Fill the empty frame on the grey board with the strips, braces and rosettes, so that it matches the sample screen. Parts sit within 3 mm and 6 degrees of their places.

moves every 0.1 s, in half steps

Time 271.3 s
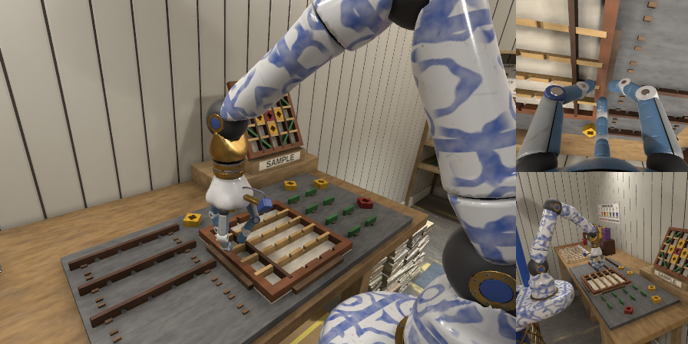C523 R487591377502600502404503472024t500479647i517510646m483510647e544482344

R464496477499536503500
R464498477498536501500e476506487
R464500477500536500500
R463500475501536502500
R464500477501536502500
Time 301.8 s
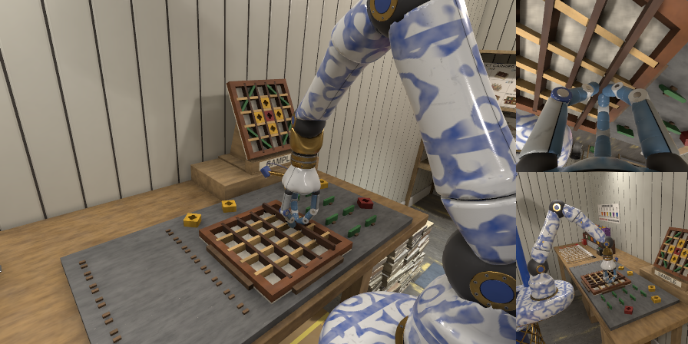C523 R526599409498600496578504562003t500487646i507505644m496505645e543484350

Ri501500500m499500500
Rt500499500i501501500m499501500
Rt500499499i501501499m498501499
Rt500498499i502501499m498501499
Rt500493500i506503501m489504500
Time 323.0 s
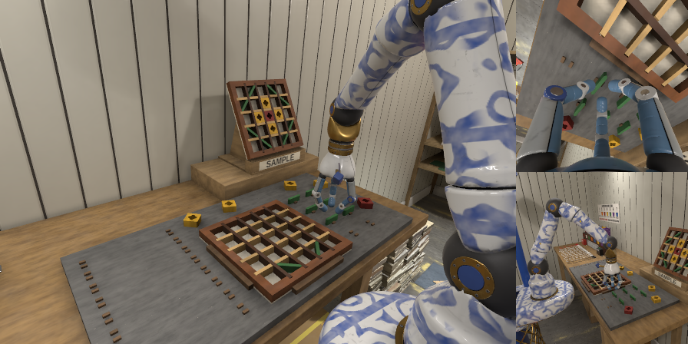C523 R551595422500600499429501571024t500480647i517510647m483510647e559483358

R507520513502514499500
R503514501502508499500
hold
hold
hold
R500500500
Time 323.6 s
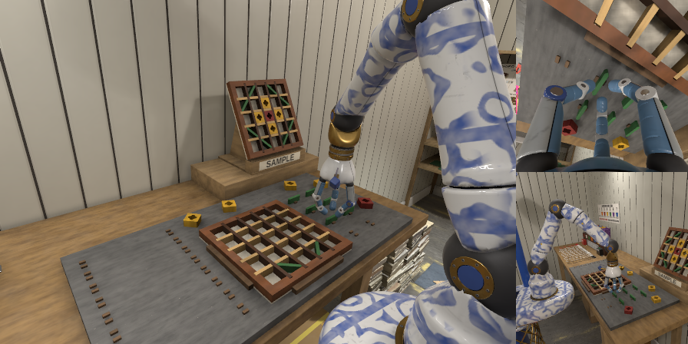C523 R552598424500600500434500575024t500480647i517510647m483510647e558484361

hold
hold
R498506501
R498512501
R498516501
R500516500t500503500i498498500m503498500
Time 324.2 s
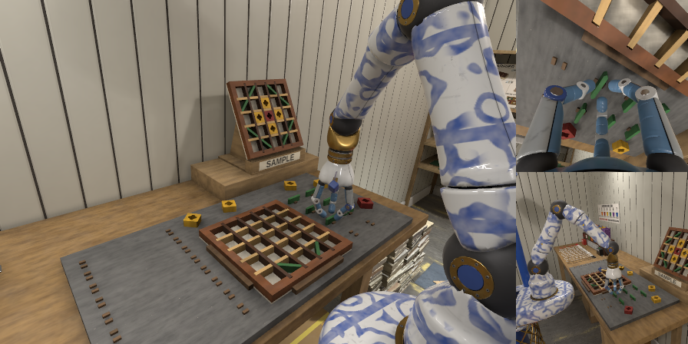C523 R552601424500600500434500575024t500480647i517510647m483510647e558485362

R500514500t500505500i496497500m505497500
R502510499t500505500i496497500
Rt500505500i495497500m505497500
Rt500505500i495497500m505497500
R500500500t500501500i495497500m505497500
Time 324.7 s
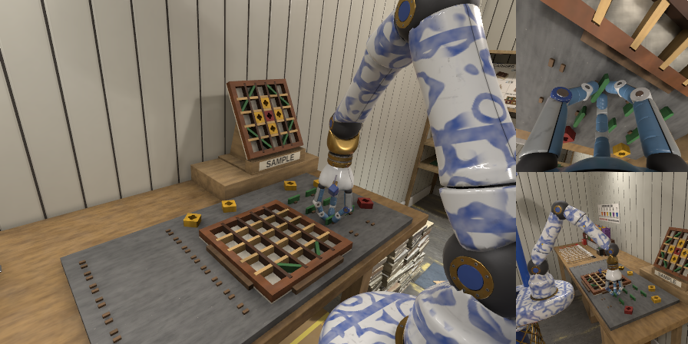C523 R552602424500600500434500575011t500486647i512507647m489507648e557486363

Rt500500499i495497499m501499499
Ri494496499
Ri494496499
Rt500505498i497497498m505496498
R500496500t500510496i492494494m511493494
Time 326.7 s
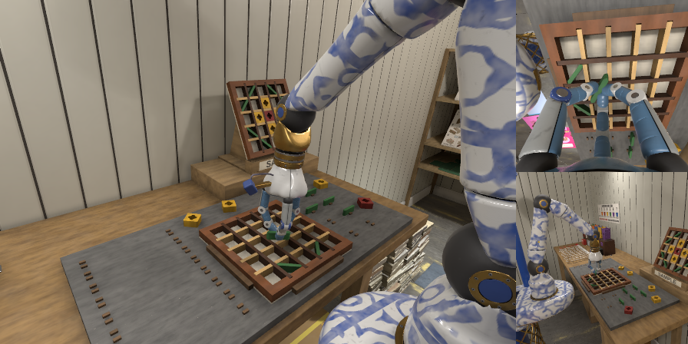C523 R511590383493600494490505599003t500486647i506504646m495505645e556476338

R445512447495524504500
R458516460497520503500
R470520468497516503500i490490492m512489491
R485520482496510501500
R494518494498506501500
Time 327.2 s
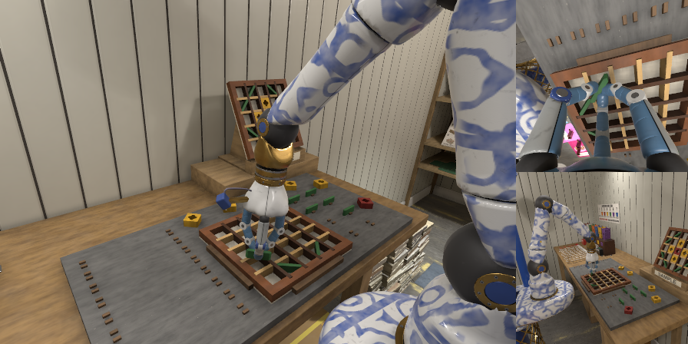C523 R503594374491599493505508600003t500486647i506504646m495504645e552477337

hold
R500502500501502502500
hold
Ri490489492m512488490
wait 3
R501504502497502499500i491490493
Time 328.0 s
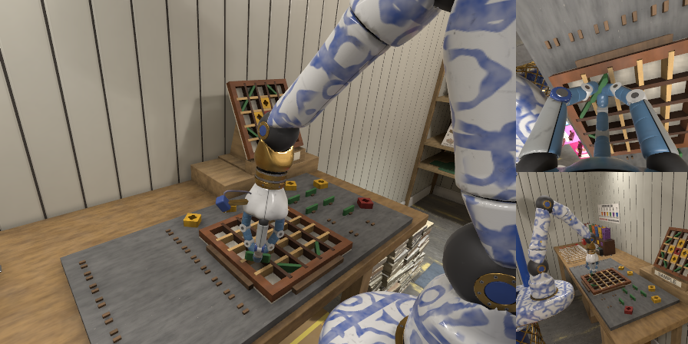C523 R502596374490599493507508599003t500486647i506504646m495504645e552478338

R499508504497506497500
R501508504
R504504501499502498500
R503502501499500490500
R496502501498500484500e468510501
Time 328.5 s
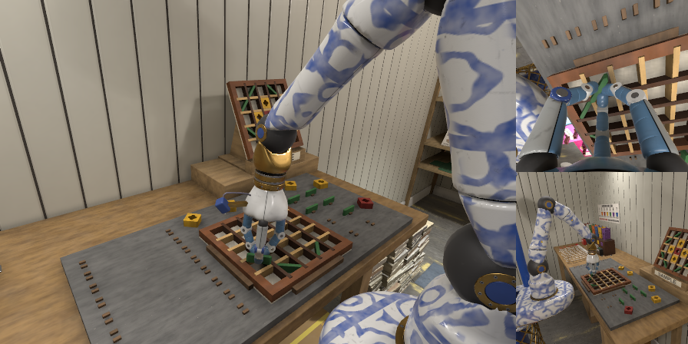C523 R503597374494599491510509599003t500486647i506504646m495504645e549479339

R494504502500500487500
hold
R501502502504500499500
R499502498506500500500i492490494m511487490
R499504496
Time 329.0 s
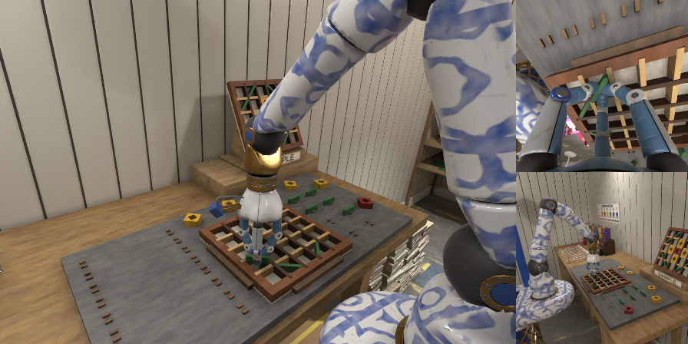C523 R502598375500600494511506599003t500485647i506504646m495504645e545480338

hold
hold
hold
Rt500511495i494493496m509491493
Rt500504499i498497499m503496498
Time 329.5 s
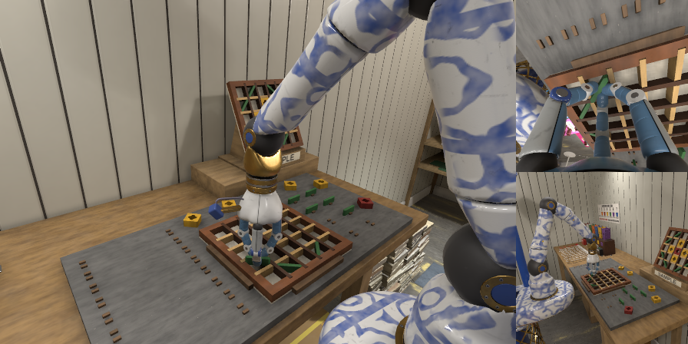C523 R502598374500600494511506599003t500485647i507504646m495504645e545480338

Rt500499500i501500500m499500500
Rt500499500i501501500m499501500
Rt500499499i502501500m498501500
Rt500498499i502501499m498501499
Rt500495499i507503500m493504500
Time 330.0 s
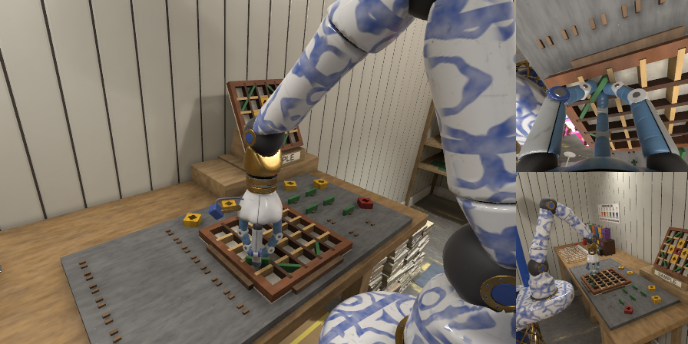C523 R502598374500600494511506599009t500482647i508505646m493506645e545480338

Rt500493499i510505500m490505501
Rt500496500i508504501
Rt500501500
R501498502i503502501
R501488502i503502501
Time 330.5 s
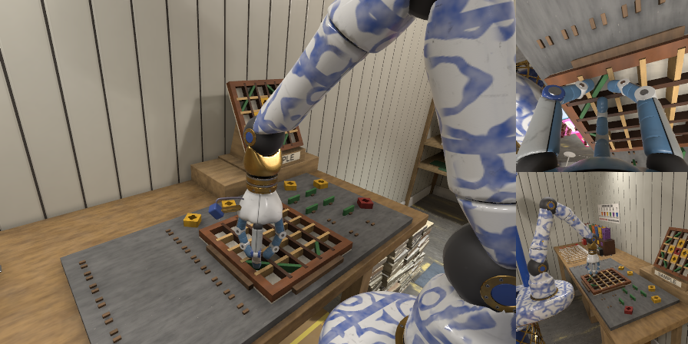C523 R502598374500600494511506599024t500479647i516509646m483511646e545479338

R503476503500498500500i501501500
R517472513500494500500m500499500
R532476529502488499500
R552482550502482499500
R565488564500476500500
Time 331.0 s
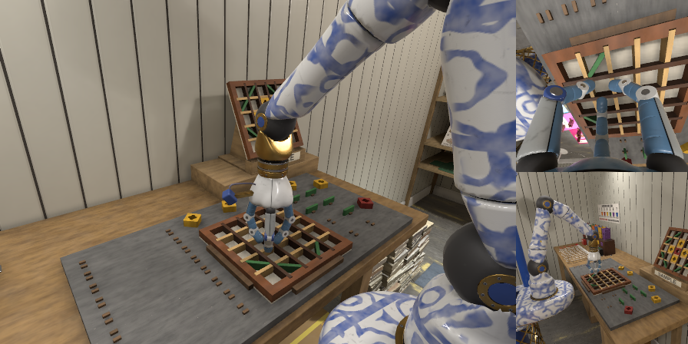C523 R509592381500600495501505600024t500480647i517510646m483510646e551478338

R574494571500474500500
R577498574503474501500
R577498574503474501500
R579500574504472499500
R577500574504472499500
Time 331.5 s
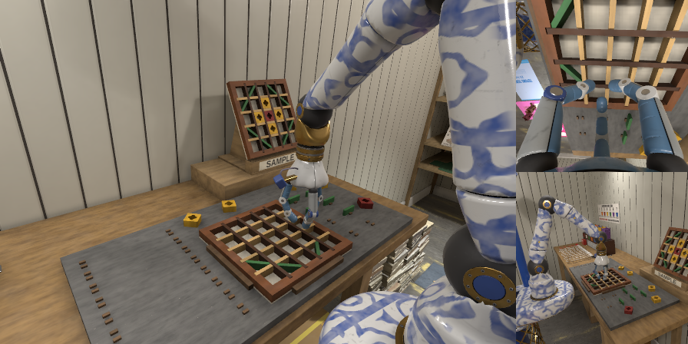C523 R531591402500600496476504597024t500480647i517510646m483510646e555478345

R577500574503472501500
R580500575503472501500
R579500574504472501500
R575502573504474501500
R574504571504474499500
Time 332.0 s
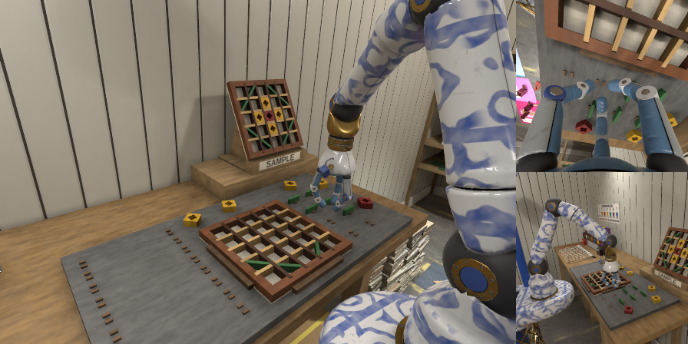C523 R550591420500600498454502589024t500480647i517510646m483510646e559482357

R567508563502476499500
R557512552503480501500
R545518541503484501500
R532522531502488499500
R517520517504492499500
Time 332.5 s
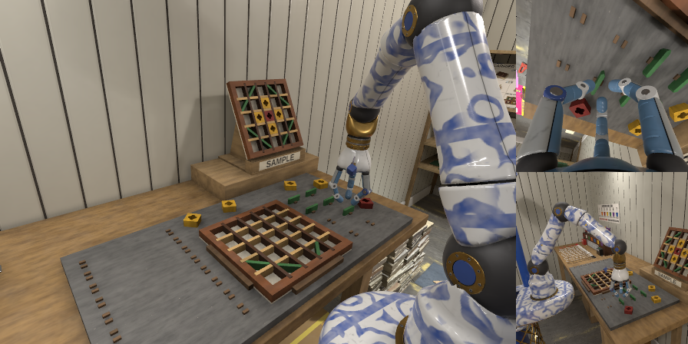C523 R566595436500600499437501577024t500480647i517510646m483510646e563488369

R504516505504494499500
R500510500
hold
R500500500500500500500
hold
hold
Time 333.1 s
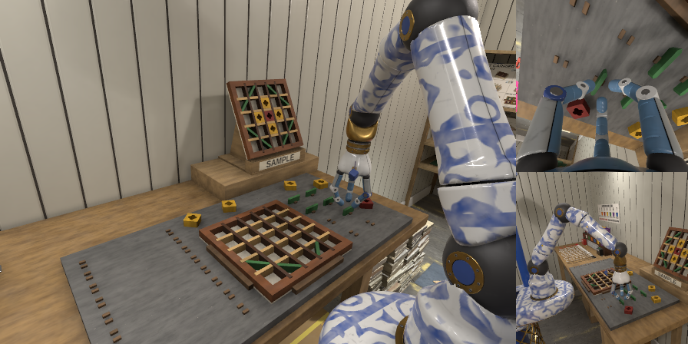C523 R567598437500600500434500576024t500480647i517510646m483510646e563489370

R502506499
R502512499
R502516499
R501516497t500503500i498499500m502499500
R499512498t500505500i496498500m503498500
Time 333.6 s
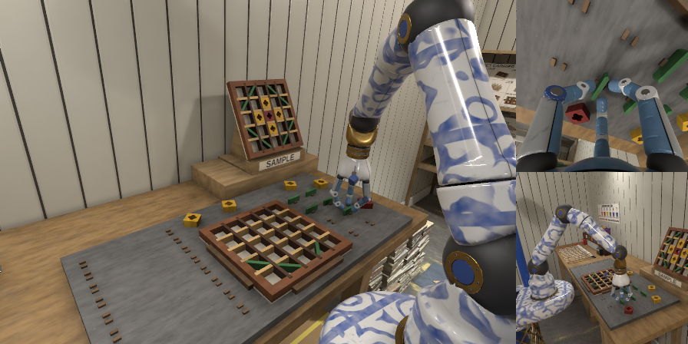C523 R567601437500600500435500576022t500481647i517510646m483509646e563490371

R500508500m503498500
Rt500505500i496498500m504498500
R500502500t500505500i496498500m504498500
Rt500505500i496498500
Rt500499500i496497500m499500500
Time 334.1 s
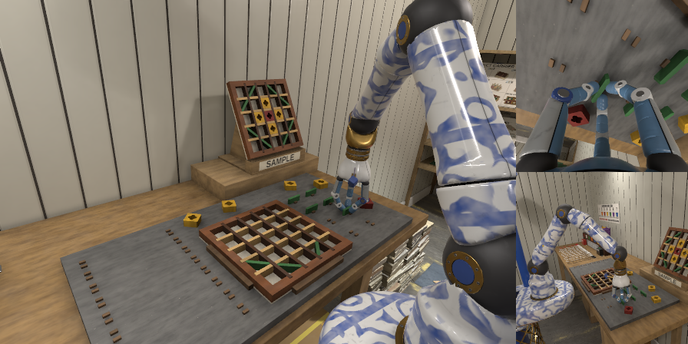C523 R567602437500600500435500576012t500486647i512508647m488508647e563491372

Ri496496500m499500500
Rt500499499i495496500
Rt500506498i497498498m503498499
R500496500t500511495i492495494m510494495
R500484500t500515493i488492490m515491491
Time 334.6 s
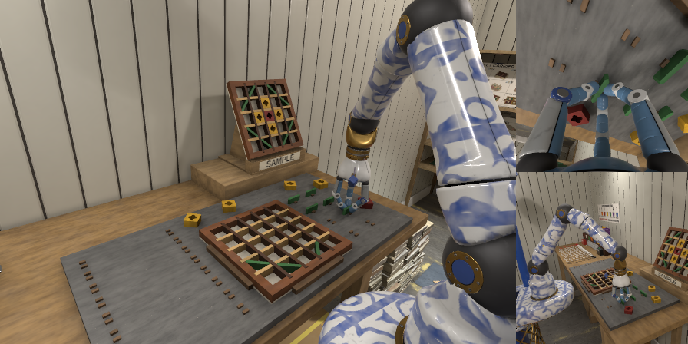C523 R567602437500600500435500576006t500487646i506506645m491507645e563490372

R500470500500498500500t500515493i488490491m514491492
R496458495500494500500i491490493m508492494
R489456487498490501500t500514493
R476462475497482499500t500513493i492489493m507491494
R463470462495474498500
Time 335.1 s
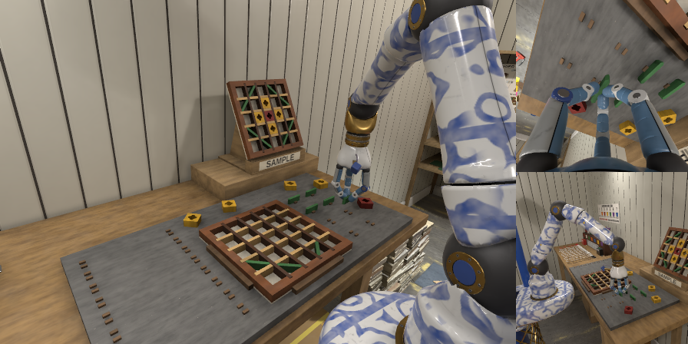C523 R564592434500600499428501570004t500487646i505506645m493506644e563486365

R453478453495470498500
R447486447495466498500
R446492445493464498500i493488493m506490495
R446498445493464498500
R446502445494466500500
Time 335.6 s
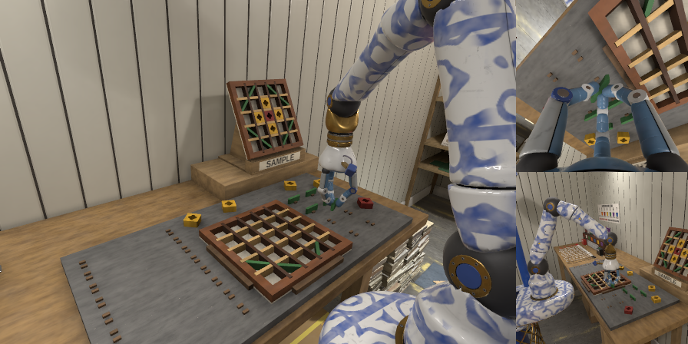C523 R549589418504600495409506540004t500487647i505506644m493506644e561481356

R448502444494466500500
R450506448493466498500t500514493i494488494
R453512453495470498500
R463518462496474499500
R473520471496478499500t500515492i494487494m505490495
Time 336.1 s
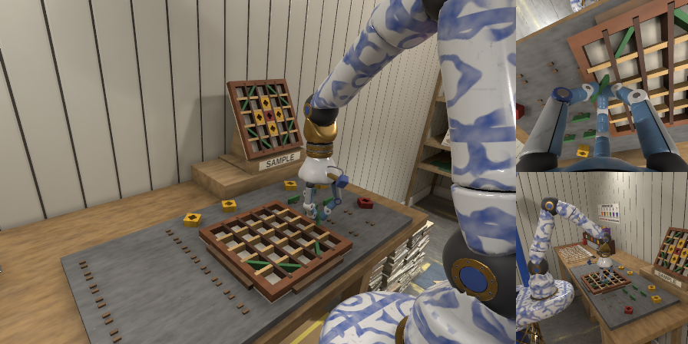C523 R537592405507599492401508512004t500487647i506505645m493505644e559480351

R486520486496486499500
R496518495498492501500
R500510500i495487494m504490496
R500502500500498500500
hold
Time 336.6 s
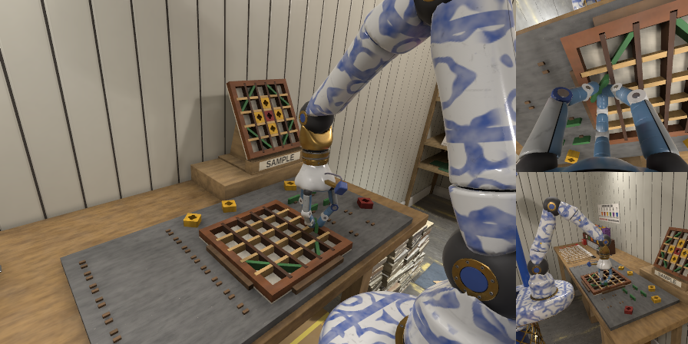C523 R536595403508599491401509506004t500487647i505505645m493505644e557480352

hold
hold
Ri496487495m503490496
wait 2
R501506497504498499500
R501512496508498497500
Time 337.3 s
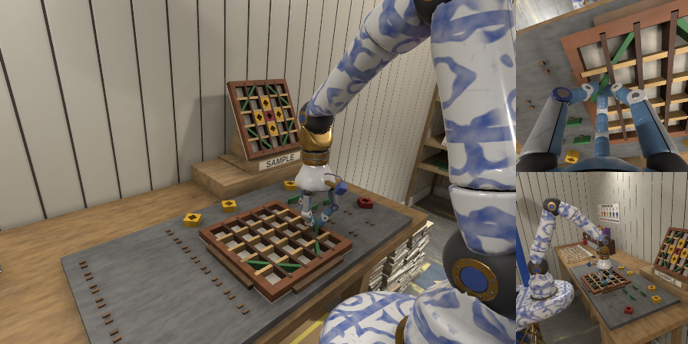C523 R536595403508599492401509506004t500486647i505505645m492505644e557480352

R499508498
R501504504504500499500
R503504501510500499500
R501502496516500498500
R499502496515500499500t500514493i488492491m511493493
